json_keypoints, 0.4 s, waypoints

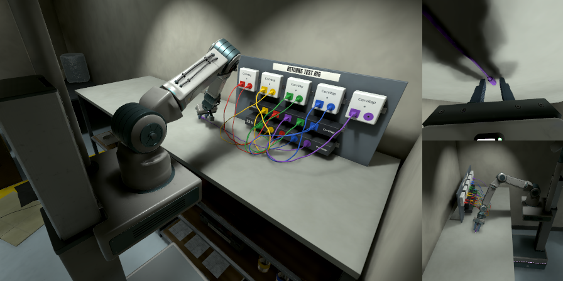R 627 385 18, 24 60 -77, -93 37 0, 31. Base. Camera -162 -503 551, 60 62 -51, 72 -69 2
{"arm": {"points": [599.1, 313.2, 110.0, 650.9, 375.5, 18.0, 603.9, 394.1, 17.9]}, "base": [0.0, 0.0, 0.000]}

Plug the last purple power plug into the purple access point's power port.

{"arm": {"points": [598.8, 314.0, 106.0, 636.6, 381.2, 13.6, 618.0, 388.6, 13.5]}, "base": [0.2, 0.0, 0.000]}
